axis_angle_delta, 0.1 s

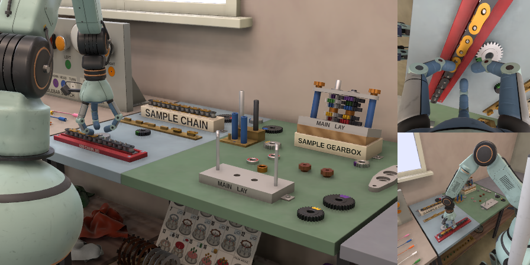R 365 240 39, 0 1 -100, 100 -3 0, 32, tips 0 -26 136, 20 12 133, -21 12 132. Base. Camera -635 -969 480, 73 62 -28, 64 -77 -1

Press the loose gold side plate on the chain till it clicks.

position: 0.2 -0.1 0.9; rotation: 0.08 -0.92 -0.40 0.1; gripper: 3.2; thumb: 0.0 0.2 -0.3; index: 0.0 0.0 0.0; middle: 0.0 0.0 0.0
base: 0.0 0.0 0.0
